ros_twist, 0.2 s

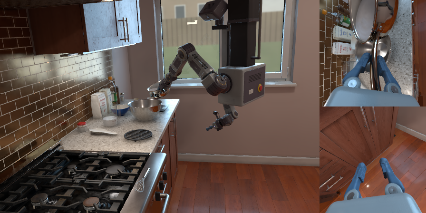R 329 -142 825, 84 2 -54, 3 -100 1, 32. L 563 126 1145, 77 -16 -62, -64 -15 -76, 12. Base. Camera -771 1484 1548, 68 -68 -27, -72 -69 -6

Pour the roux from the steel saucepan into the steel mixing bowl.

right_twist: {linear: {x: 0.000, y: 0.000, z: 0.000}, angular: {x: 0.00, y: 0.00, z: 0.00}}
right_gripper: {position: 0.032}
left_twist: {linear: {x: 0.008, y: 0.028, z: -0.025}, angular: {x: -0.57, y: 0.14, z: -0.03}}
left_gripper: {position: 0.000}
cmd_vel: {linear: {x: 0.000, y: 0.000}, angular: {z: 0.00}}
